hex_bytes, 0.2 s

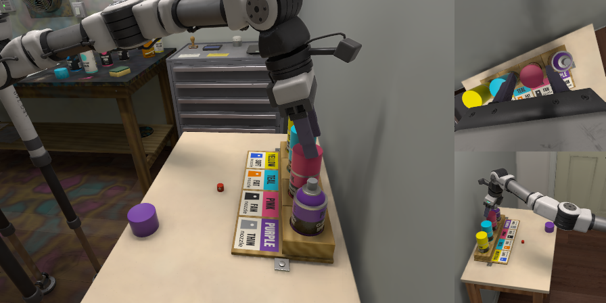R 132 239 413, 32 94 -11, -32 0 -95, 62. Camera 1248, -3 52 85, 100 6 0

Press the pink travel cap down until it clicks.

7F080082B8008008006FE
